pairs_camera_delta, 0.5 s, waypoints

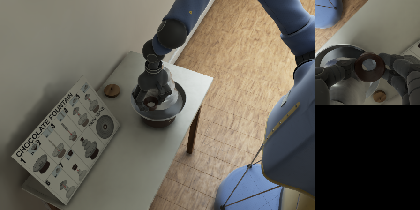R -21 -8 1212, -4 63 77, -94 24 -25, 35, tips 0 -28 175, 15 29 177, -15 30 177. Base. Camera 1169, 1 -63 -77

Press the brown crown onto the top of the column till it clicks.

position x=+20 y=-145 z=-48 rotation rx=+0.1 ry=-0.5 rz=+0.4 grip=-15 thumb thumb_x=+0 thumb_y=+38 thumb_z=-19 index index_x=+0 index_y=-32 index_z=-12 middle middle_x=+0 middle_y=-34 middle_z=-13 | base forward=+0 left=+0 turn_left=+0.0
